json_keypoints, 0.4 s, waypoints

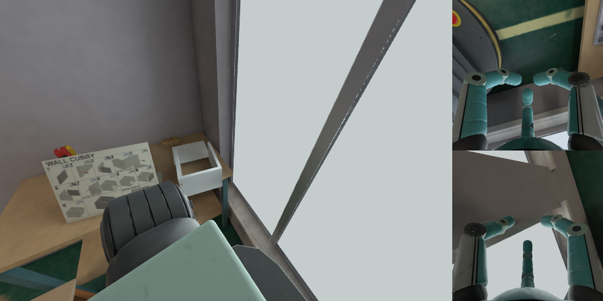R 250 -348 784, 53 -50 -69, -14 75 -65, 50, tips 0 -33 147, 28 16 147, -29 17 146. L 96 368 502, 0 14 -99, -17 98 14, 22, tips 0 19 132, 17 -10 132, -17 -10 133. Base. Head 55 40. Camera 72 70 1510, 44 63 -64, 82 -58 0
{"right": {"points": [186.5, -288.0, 866.0, 254.9, -374.0, 806.5, 245.3, -321.9, 761.1], "thumb": [0.0, -32.7, 146.6], "index": [28.3, 16.3, 146.6], "middle": [-28.8, 16.6, 146.3]}, "left": {"points": [96.3, 351.3, 620.3, 92.8, 388.8, 504.4, 99.8, 347.5, 498.6], "thumb": [0.0, 19.0, 132.2], "index": [16.9, -9.5, 132.0], "middle": [-16.5, -9.8, 132.5]}, "base": [0.0, 0.0, 0.000], "head": [0.954, 0.692]}

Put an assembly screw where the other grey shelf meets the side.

{"right": {"points": [187.1, -286.9, 755.8, 255.6, -372.9, 696.4, 246.0, -320.7, 650.8], "thumb": [0.0, -32.7, 147.2], "index": [28.2, 16.7, 146.4], "middle": [-28.5, 17.0, 146.4]}, "left": {"points": [98.3, 353.3, 498.6, 92.9, 384.6, 380.9, 100.2, 343.2, 377.2], "thumb": [0.0, 18.6, 132.2], "index": [16.1, -9.0, 132.1], "middle": [-16.2, -9.4, 132.4]}, "head": [0.953, 0.692]}
